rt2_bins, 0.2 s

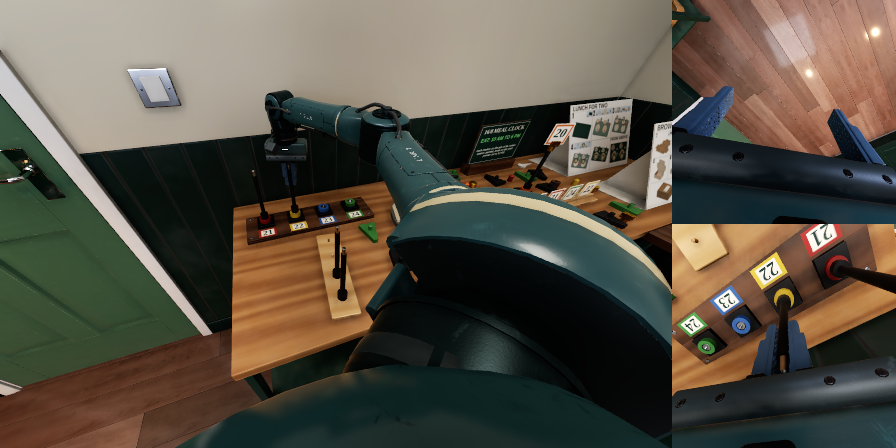R 564 -479 157, 0 1 -100, 79 61 1, 11. L 291 439 220, 0 0 -100, -12 99 0, 110. Base. Head -53 40. Camera 80 -68 502, 46 -61 -64, -80 -60 0

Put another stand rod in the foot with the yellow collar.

0 128 128 128 129 128 40 255 128 128 128 128 128 128 0 128 128 128 128 128
